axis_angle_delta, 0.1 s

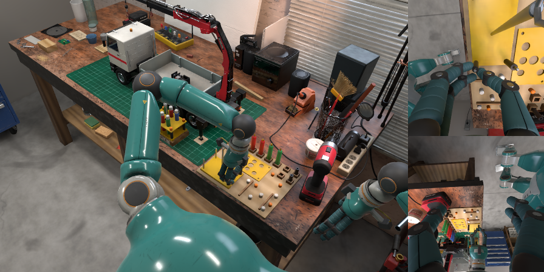R 361 -191 989, 4 33 -94, -99 12 0, 110, tips 0 -64 146, 12 63 147, -12 63 147. L 399 138 882, -3 8 -100, 97 -23 -5, 1, tips 0 9 146, 12 -13 147, -12 -5 146. Base. Camera -227 -184 1735, 60 41 -69, 57 -82 0

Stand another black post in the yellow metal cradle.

right gripper: 11.0; thumb: 0.0 0.0 0.0; index: 0.0 0.0 0.0; middle: 0.0 0.0 0.0
left position: 0.0 0.0 -0.6; rotation: -0.37 -0.86 -0.35 0.1; gripper: 0.0; thumb: 0.0 -0.1 0.0; index: 0.0 0.2 0.0; middle: 0.0 0.0 0.0
base: 0.0 0.0 0.0
